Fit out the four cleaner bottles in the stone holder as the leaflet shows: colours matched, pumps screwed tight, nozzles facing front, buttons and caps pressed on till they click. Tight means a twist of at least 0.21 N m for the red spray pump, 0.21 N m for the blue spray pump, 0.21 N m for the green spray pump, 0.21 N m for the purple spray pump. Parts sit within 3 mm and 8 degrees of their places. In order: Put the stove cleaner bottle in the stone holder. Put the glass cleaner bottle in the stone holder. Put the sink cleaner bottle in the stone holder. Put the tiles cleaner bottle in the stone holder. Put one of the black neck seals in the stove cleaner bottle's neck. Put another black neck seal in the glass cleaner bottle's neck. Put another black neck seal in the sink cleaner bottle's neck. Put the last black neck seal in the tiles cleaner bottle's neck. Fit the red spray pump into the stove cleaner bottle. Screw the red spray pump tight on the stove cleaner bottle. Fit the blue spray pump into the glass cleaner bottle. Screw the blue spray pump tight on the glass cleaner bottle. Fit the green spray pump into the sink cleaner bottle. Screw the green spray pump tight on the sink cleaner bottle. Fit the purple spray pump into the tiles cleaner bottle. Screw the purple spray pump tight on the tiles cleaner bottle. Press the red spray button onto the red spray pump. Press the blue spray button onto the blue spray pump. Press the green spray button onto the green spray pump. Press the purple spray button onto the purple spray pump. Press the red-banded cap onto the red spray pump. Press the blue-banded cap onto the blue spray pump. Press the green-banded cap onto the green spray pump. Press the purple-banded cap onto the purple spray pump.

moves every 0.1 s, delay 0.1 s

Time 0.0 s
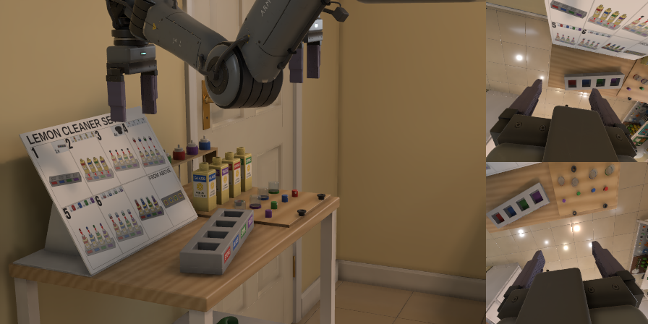C513 R531548663500600500543500590094e595445678 L446557597500600500543500590094e496531528

hold
R500497500 L500497500
R500490500e500491500 L500490500e500491500
R500482500e500482500 L500482500e500482500
R499477500e500477500 L500477501e500478500
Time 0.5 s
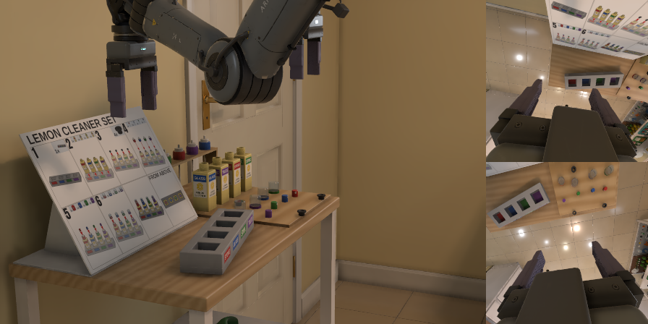C513 R531542663500600500543500590094e596441678 L446551597500600500543500590094e496527528

R500476500e501479500 L500477500e499479501
R500478500e501480500 L500478500e500480500
R500481500e500480500 L500480500e500480500
R500486500e497481501 L500486500e501481499
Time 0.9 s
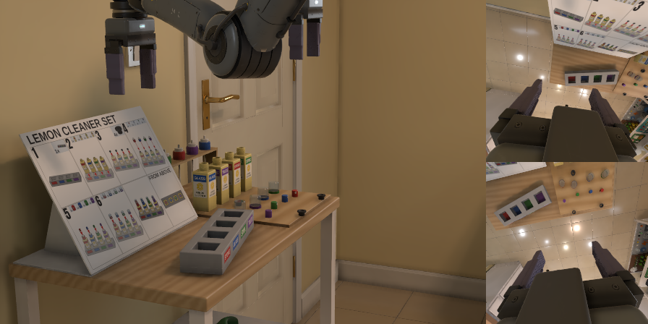C513 R531533663500600500543500590094e596432678 L446542597500600500543500590094e496518529

Re498489501 L500494500e501489499
R500499500
hold
hold
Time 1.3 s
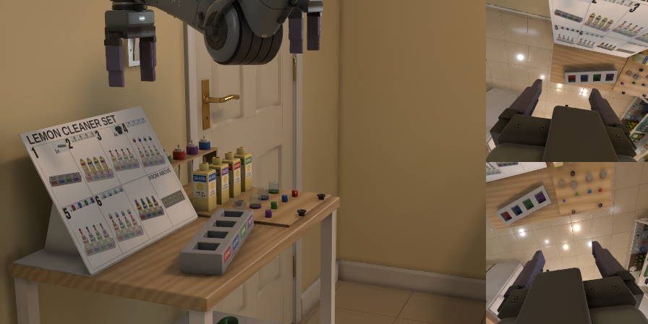C513 R531532663500600500543500590094e595429678 L446541597500600500543500590094e496515528

hold
hold
L498499501500500501500
L494495504501500505500
L489490507502500509500
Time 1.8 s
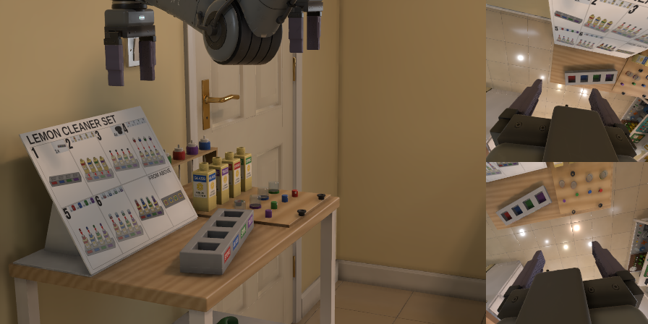C513 R531532663500600500543500590094e595429678 L445540598497600501543501590094e496515528

L485485511502499513500
L481479517504499518500e489495497
L480474523506501521500e488494496
L482469528509502523500e484493493
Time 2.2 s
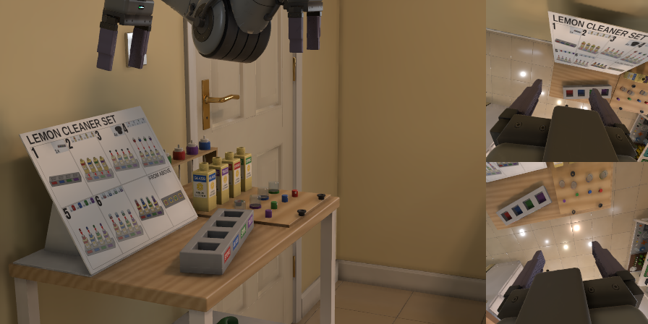C513 R531532663500600500543500590094e595429678 L436530607468594509542506590094e491513527

L487465533512504524500e481492491
L495464537514507524500e479490490
L503467539515510523500e477488488
L508473536516514520500e472486481
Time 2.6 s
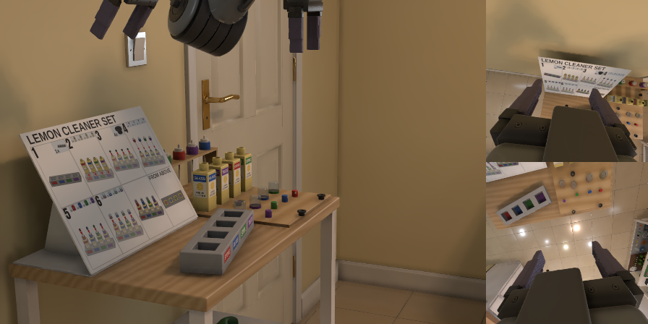C513 R531532663500600500543500590094e595429678 L435515624440573533551503586094e481508523

L509486526515517517500e466482472
L511503514512520511500e463479464
L516522500507522504500e465476459
L520539483501521496500e468473456
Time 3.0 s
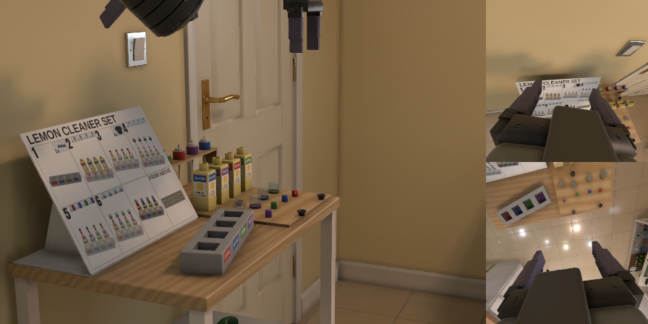C513 R531531663500600500543500590094e596429678 L441517628443558558571499570094e465498509

L520554462495518489500e471469455
L519564441489513483500e476469454
L517568421484508477500e481468454
L516565405480502474500e486468455
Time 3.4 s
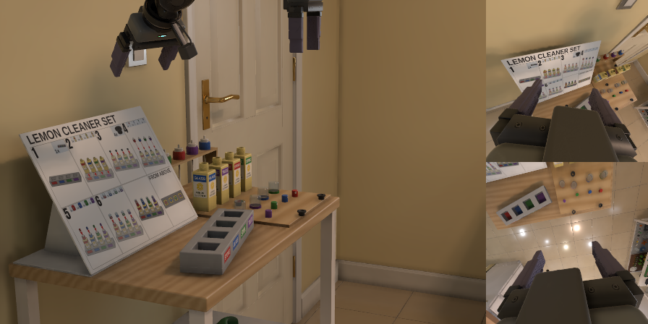C513 R531531663500600500543500590094e596429678 L449546599474580554582488556094e454485489

L516557393477495473500e490468456
L519546387475489473500e494469459
L521533388475486474500e498472462
L523520394476484476500e502477465
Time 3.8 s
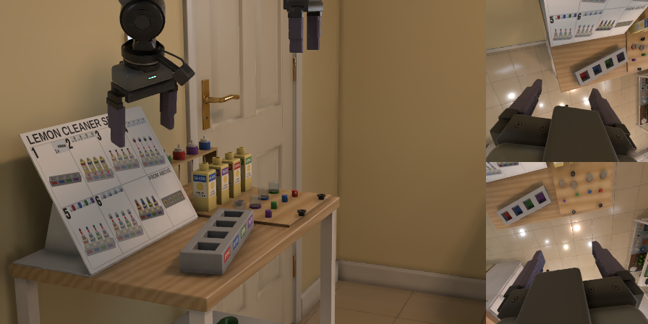C513 R531531663500600500543500590094e596429678 L456564550503598520565483574094e451472470

L525511404477482479500e504481469
L525504418479483482500e504483475
L524498433482485485500e505487478
L520495448486487488500e505491483
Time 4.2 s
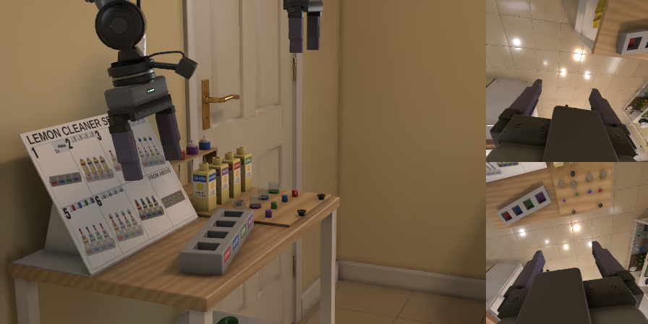C513 R531532663500600500543500590094e596429678 L465566519523597496544493590094e453465457

L516496463490491491500e503493490
L509497479494494495500e502496494
L504498491497497498500e500497499
Le499499502
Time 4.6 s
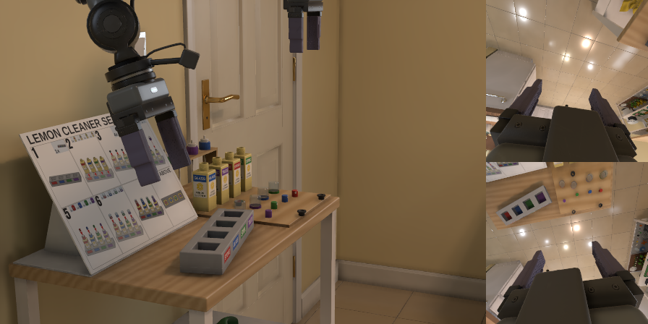C513 R531532663500600500543500590094e595429678 L469564508532594489534500594094e454462453

hold
hold
hold
B501498500
B502493500
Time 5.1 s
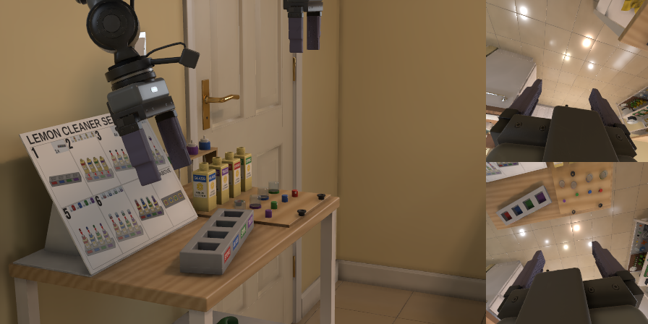C513 R531532663500600500543500590094e595429678 L469564508532594488534500594094e454462453

B504487500
B507481500
B509476500
B511470500
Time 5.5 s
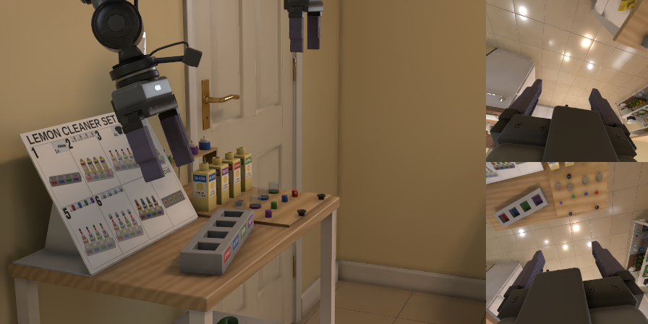C513 R532532673500600500543500590094e596429686 L470564518532594489534500594094e455462462

B513464500
B515459500
B516455500
B517451500
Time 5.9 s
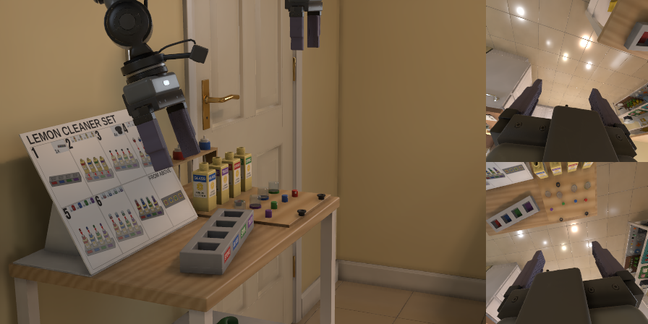C513 R534532690500600500543500590094e598429705 L472564535532594489534500594094e456462480

B519447500
B521443500
B522440500
B522438500
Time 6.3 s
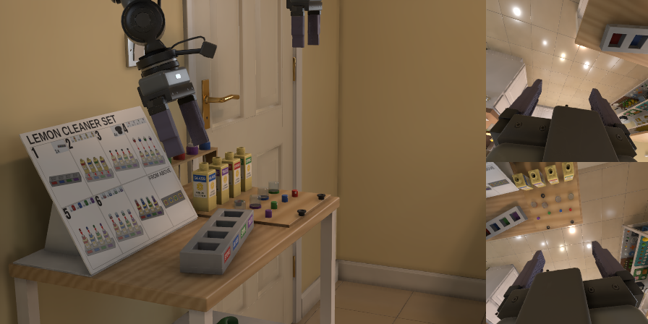C513 R537532716500600500543500590094e601429731 L475564561532594489534500594094e459462507

B523436500
B524434500
B524433500
B524432500
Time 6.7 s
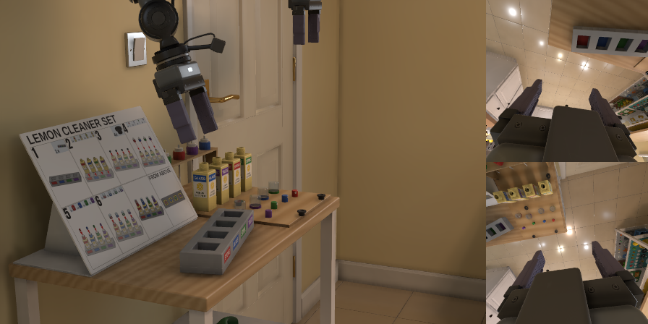C513 R540531747500600500543500590094e604429762 L478564592532594489534500594094e462462537

B524432500
B524433500
B524434500
B523436500
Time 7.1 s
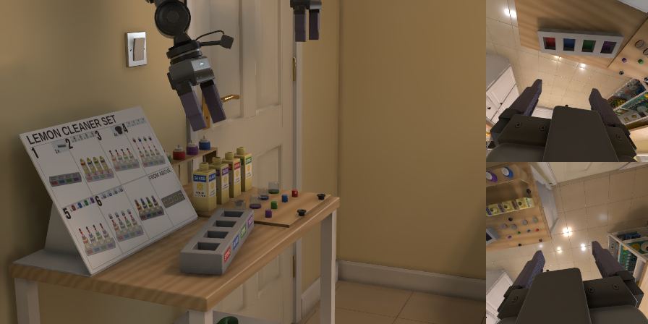C513 R544532782500600500543500590094e607429794 L482564627532594489534500594094e466462569

B522438500
B521441500
B520444500
B519447500
